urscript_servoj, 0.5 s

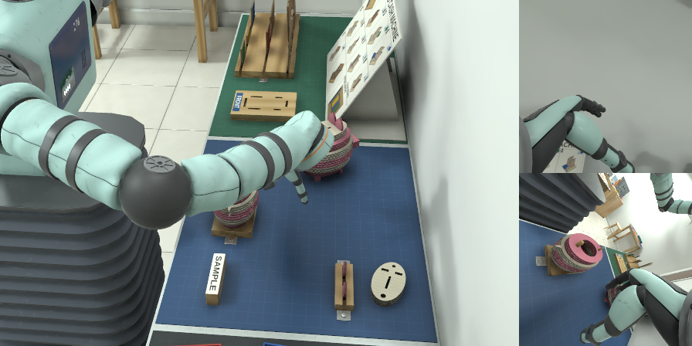R joints 77 47 -77 87 134 -62 -64, 488 -55 135, 21 12 -97, -45 89 2, 50, tips 12 -3 104, 13 82 105, 6 37 62. L joints 17 90 23 112 121 -54 78, 459 308 516, 30 -85 -44, -95 -25 -17, 81, tips 13 10 103, 18 -89 104, 3 -89 105. Torso joints 281. Base. Camera 520 -980 877, -8 79 -61, 100 9 -2
servoj([1.3371, 0.8250, -1.3424, 1.5247, 2.3462, -1.0747, -1.1167]) # right
rq_move(98) # right
set_thumb([0.012, -0.003, 0.104]) # right
set_index([0.013, 0.082, 0.105]) # right
set_middle([0.006, 0.037, 0.062]) # right
servoj([0.2999, 1.5646, 0.4002, 1.9538, 2.1163, -0.9382, 1.3537]) # left
rq_move(0) # left
set_thumb([0.013, 0.010, 0.103]) # left
set_index([0.018, -0.089, 0.104]) # left
set_middle([0.003, -0.089, 0.105]) # left
set_torso([0.281])
set_base([0.000, 0.000, 0.0000])

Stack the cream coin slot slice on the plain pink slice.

servoj([1.3875, 0.8630, -1.4274, 1.5215, 2.2334, -0.8998, -0.8019]) # right
rq_move(99) # right
set_index([0.013, 0.081, 0.106]) # right
set_middle([0.006, 0.037, 0.061]) # right
servoj([0.2992, 1.5637, 0.4000, 1.9541, 2.1156, -0.9380, 1.3533]) # left
